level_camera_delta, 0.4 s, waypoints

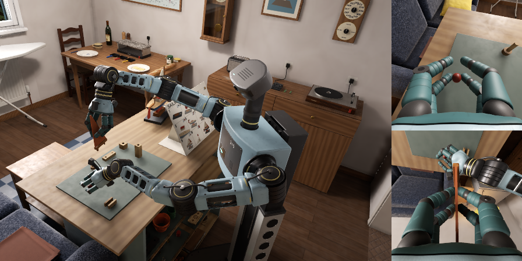R -320 592 860, -12 91 -39, 94 -2 -33, 0, tips 19 -7 130, 19 7 131, -19 7 130, -19 -7 131. L -386 844 847, -74 64 20, 26 0 96, 12, tips 19 14 131, 19 -14 131, -19 -15 131, -19 15 131. Base. Camera 924, 5 54 84, 100 -8 0

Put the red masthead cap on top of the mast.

R500500499t500513494i500477487m500477486r500523486 L522433402501500500501t500500500i500500500m500506498r500494498 B500500500
